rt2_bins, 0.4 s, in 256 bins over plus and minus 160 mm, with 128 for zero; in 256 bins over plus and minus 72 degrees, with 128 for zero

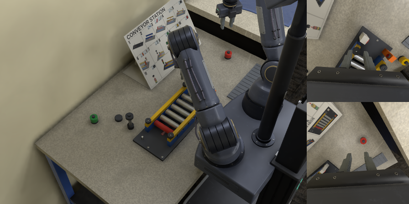R 428 -424 216, 0 0 -100, -55 -84 0, 34. L 422 -107 122, 0 0 -100, -87 -50 0, 30. Base. Camera -293 905 1447, 43 -47 -77, -76 -65 -3

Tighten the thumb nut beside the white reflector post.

0 128 128 128 128 128 128 177 128 133 125 128 128 163 174 128 128 128
